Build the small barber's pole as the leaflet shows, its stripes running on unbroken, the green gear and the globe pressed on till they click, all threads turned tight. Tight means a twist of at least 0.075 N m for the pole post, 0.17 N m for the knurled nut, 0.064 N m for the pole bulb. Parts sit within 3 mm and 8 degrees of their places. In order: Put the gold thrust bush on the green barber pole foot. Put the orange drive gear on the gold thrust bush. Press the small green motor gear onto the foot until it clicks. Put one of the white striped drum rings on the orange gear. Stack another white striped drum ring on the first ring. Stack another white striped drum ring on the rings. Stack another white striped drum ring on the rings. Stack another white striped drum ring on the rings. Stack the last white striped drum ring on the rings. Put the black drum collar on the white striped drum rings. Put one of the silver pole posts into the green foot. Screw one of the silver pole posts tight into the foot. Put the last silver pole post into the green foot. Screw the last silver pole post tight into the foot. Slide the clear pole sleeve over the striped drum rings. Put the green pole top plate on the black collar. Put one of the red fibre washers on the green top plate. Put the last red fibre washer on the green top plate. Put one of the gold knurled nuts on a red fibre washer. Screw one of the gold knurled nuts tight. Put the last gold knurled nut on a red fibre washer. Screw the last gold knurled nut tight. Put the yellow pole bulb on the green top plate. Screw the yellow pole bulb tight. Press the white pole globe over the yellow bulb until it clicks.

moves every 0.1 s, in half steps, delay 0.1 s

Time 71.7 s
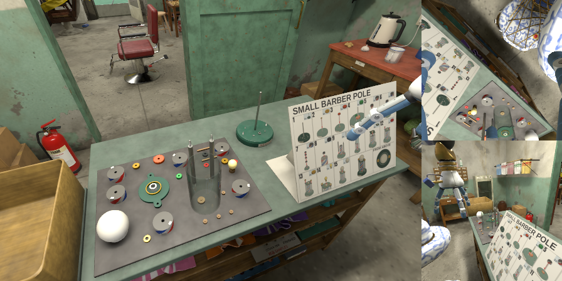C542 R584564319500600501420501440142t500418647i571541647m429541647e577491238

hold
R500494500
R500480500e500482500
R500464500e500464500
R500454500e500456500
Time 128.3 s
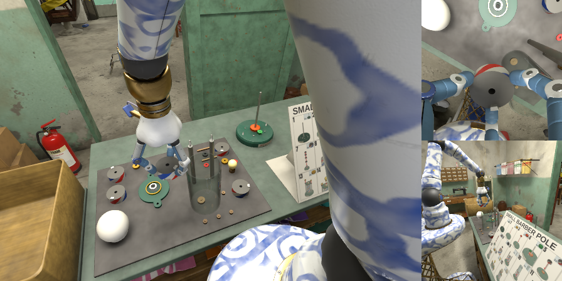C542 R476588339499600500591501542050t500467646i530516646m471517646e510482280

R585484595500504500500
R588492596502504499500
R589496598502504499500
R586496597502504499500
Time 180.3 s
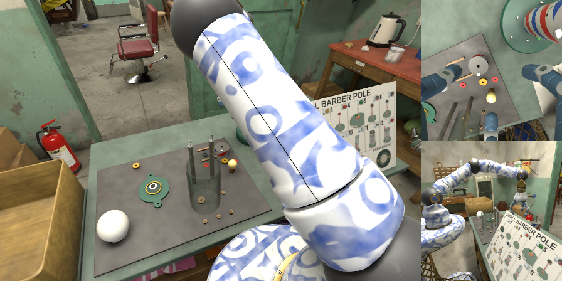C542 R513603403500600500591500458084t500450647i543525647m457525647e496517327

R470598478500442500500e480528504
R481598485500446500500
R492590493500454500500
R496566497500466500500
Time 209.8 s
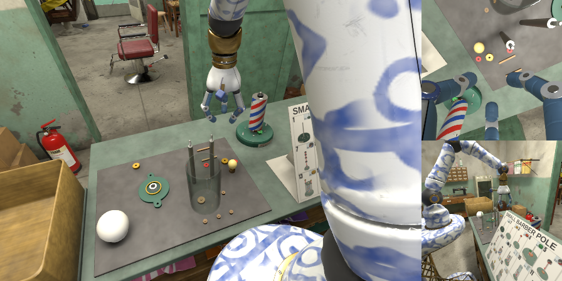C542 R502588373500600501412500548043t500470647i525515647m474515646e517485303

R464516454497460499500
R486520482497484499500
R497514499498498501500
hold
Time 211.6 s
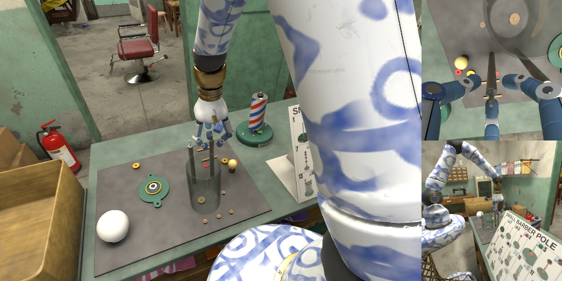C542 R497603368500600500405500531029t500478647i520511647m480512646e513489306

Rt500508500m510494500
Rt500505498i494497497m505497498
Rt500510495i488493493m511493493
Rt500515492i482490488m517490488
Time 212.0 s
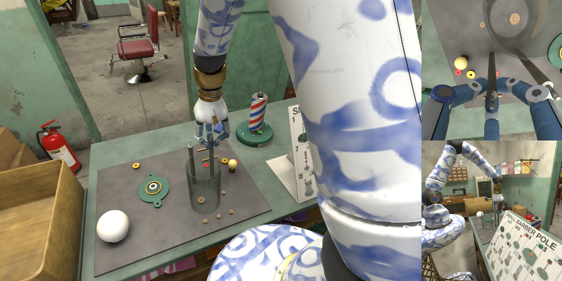C542 R497603367500600500405500531011t500487646i512507647m488507647e513489306

Ri482490489m517490489
hold
R500496500
R500482500
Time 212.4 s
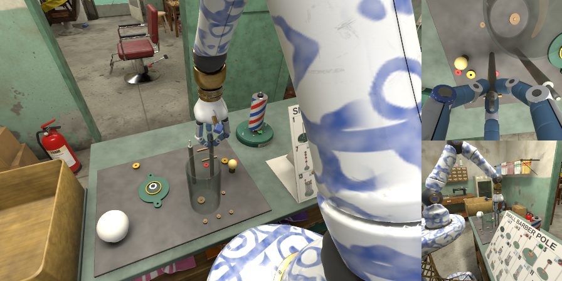C542 R497603368500600500405500531008t500489646i510506646m489506645e513489306

R500466500
R500442500
R500426500
R500436500
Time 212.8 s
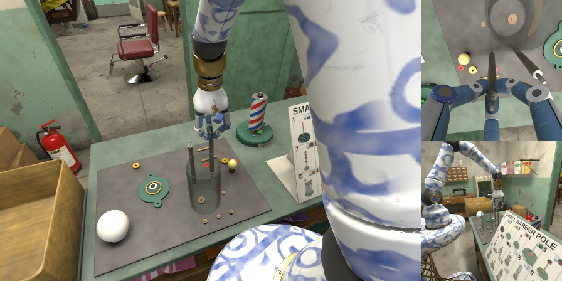C542 R497591368500600500405500531008t500489646i510506646m489506645e517485301

R500458500
R500482500
R500494500
hold
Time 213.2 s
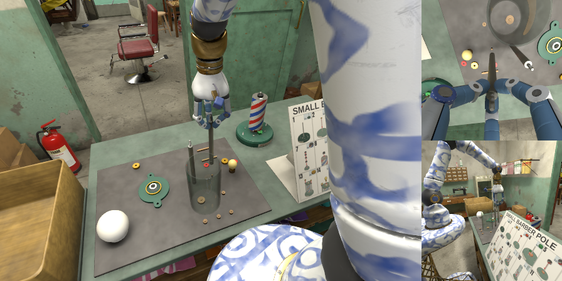C542 R498586367500600500405500531008t500489646i510506646m489506645e518484299

hold
B500499500
B499493500
B497481500
B495470500
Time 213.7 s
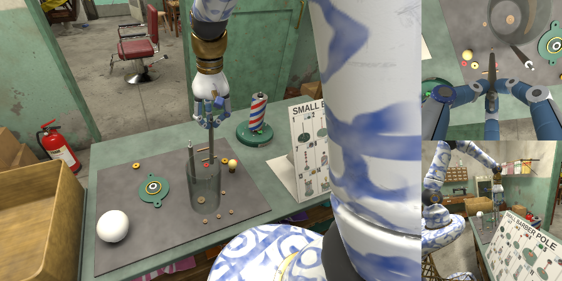C542 R499586368501600500405500531008t500489646i510506646m489506645e521484301

B493465500
B494468500
B496477500
hold
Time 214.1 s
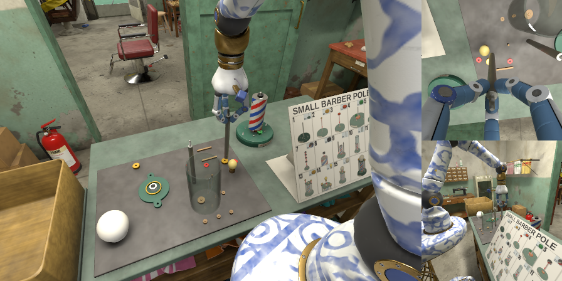C542 R512586375500600500405500531008t500489646i510506646m489506645e534484307

hold
hold
hold
hold
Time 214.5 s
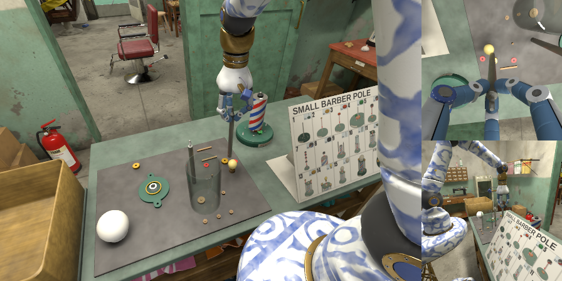C542 R513586375500600500405500531008t500489646i510506646m489506645e534484307

hold
hold
R503486501500496500500
R510472506500490500500
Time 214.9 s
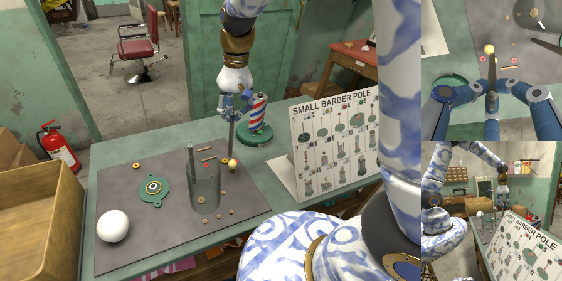C542 R513586375500600500405500531008t500489646i510506646m489506645e534483307

R542468523500480500500
R577474543500470500500
R603486556500468500500
R609498560500468500500
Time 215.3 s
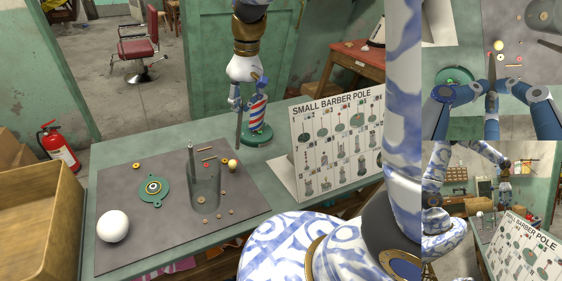C542 R524580382500600500401500514008t500489646i510506646m489506645e539483310

R612504565500468500500
R612504569500466500500
R602504577502464499500
R587504590502464499500
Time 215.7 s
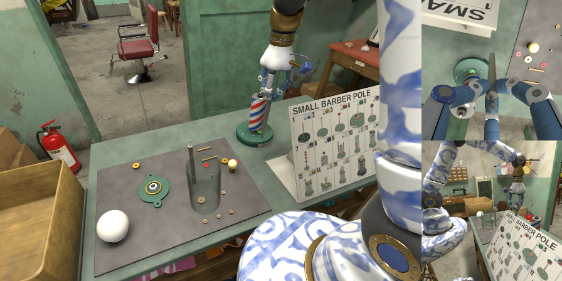C542 R548580397500600500401500489008t500489646i510506646m489506645e546489323

R557504608502462499500
R523506619502462499500
R489512619502464499500
R471520611502466499500
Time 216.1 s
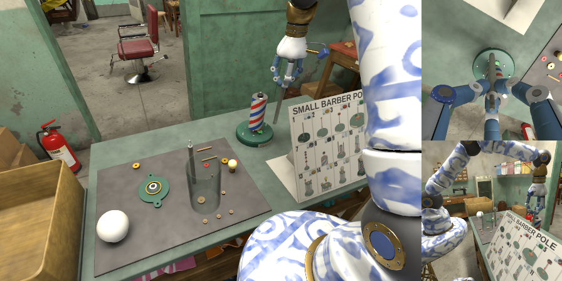C542 R558581420500600499407500463008t500489646i510506646m489506645e551507344

R472532571502474499500
R483538532503482501500
R491526509503490501500
R496512502
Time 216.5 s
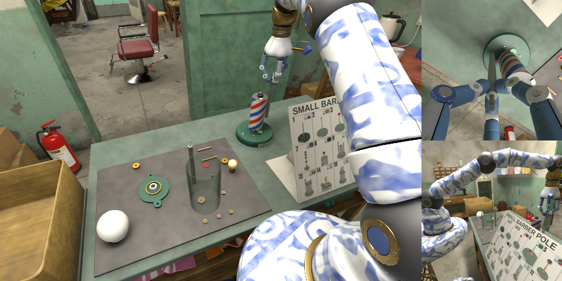C542 R554588433500600500415500447008t500489646i510506646m489506645e551520352

Rt500514493i484489490
hold
R498498501
hold
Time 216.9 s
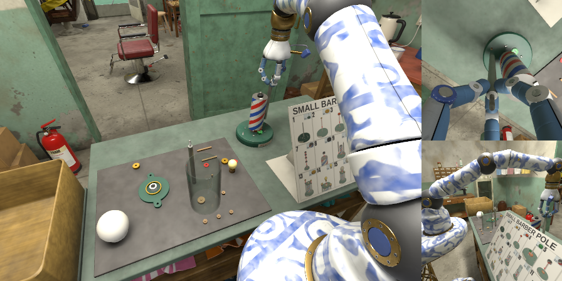C542 R554589433500600500416500446008t500489646i510506646m489507645e551520352

hold
hold
R502502499
R505506497
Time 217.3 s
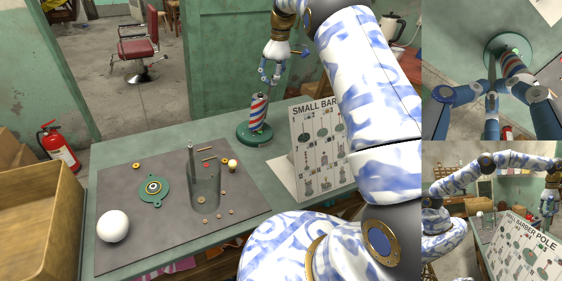C542 R554589433500600500416500446008t500489646i510506646m489507645e551520352

R505508497
R505508497
R505508497
R505506497501500497500
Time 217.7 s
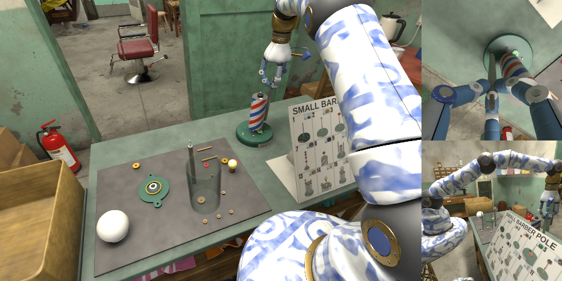C542 R555591433500600500416500446008t500489646i510506646m489507645e551520352

R505506497e491500500
R505508497e494500501
R504508498e496500502
R502508499
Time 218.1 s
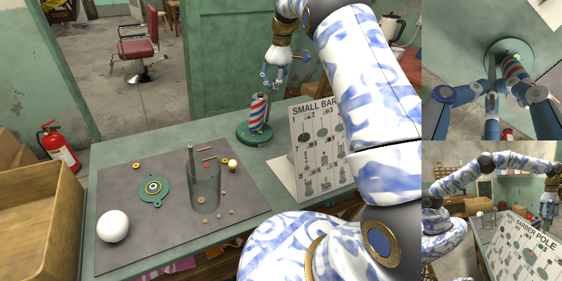C542 R556593432501600500416501447008t500489646i510506646m489507645e550519352

R501510497
R502510499
R500508500
R500508500
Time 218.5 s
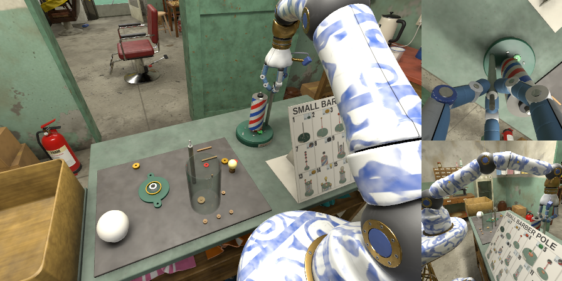C542 R556595432501600500416501446008t500489646i510506646m489507645e550520352

R500508500
R500508500t500514492i483490489
R500506500
R500500500
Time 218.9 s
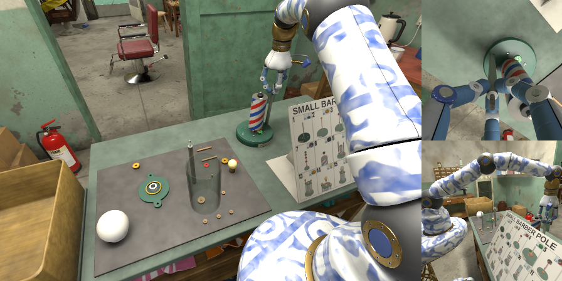C542 R556597432501600500416501447008t500489646i511506646m489507645e550520352

hold
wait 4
R498500501500522500500
R498500501500550500500t500513493i484491490m515491491
R499500498500580500500t500512493m513491492
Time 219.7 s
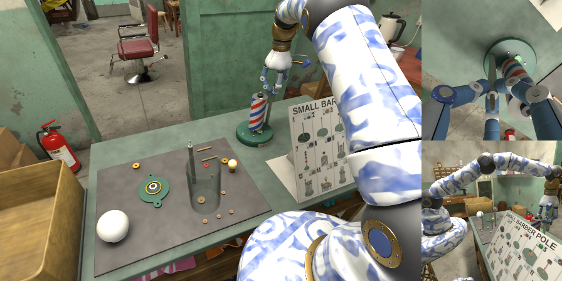C542 R556597432501600500410501457008t500489646i511506646m490507645e550520352

R499500498502602499500i485492491
R497500499502614499500
R497498499503616501500t500512494m512492493
R498498501503616501500
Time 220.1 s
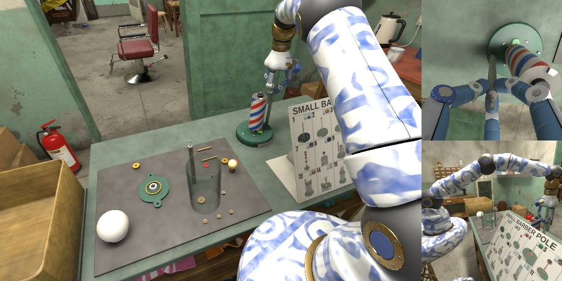C542 R556597432501600500405501530008t500488646i511506646m489506645e547521352

R497498499502616499500t500512494i486493492
R497498499502616499500e478508501
R498498501503616501500
R498498501503614501500
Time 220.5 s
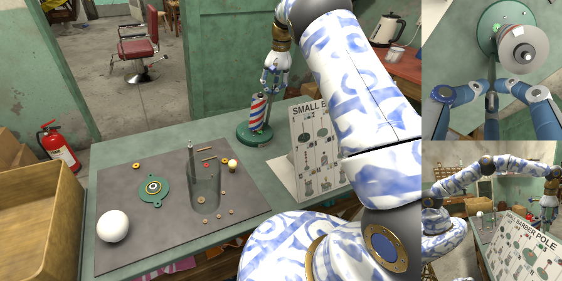C542 R556597432501600500462500593008t500488646i510506646m489506646e543522352

R498498501503614501500
R496498502502616499500
R496498502502614499500
R496498502503614501500
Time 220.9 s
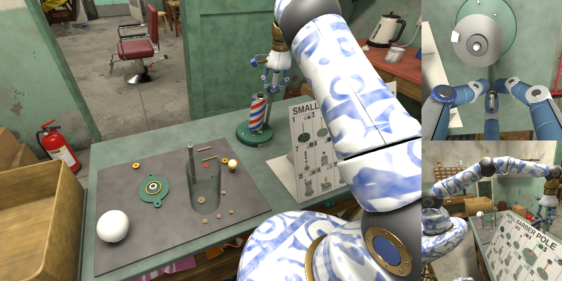C542 R556597432501600500545499589008t500488646i510506646m488506646e540524352

R497498504503616501500e483516502
R497498504503616501500
R499498503503616501500
R499498503503616501500
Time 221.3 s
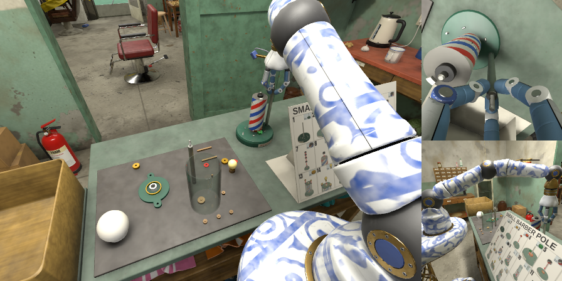C542 R555597432501600500597499524008t500489646i510507646m488507646e537527353

R499498503502616499500
R499498503502616499500
R499496503502616499500
R501496502503616501500t500510495i487491492m514490492
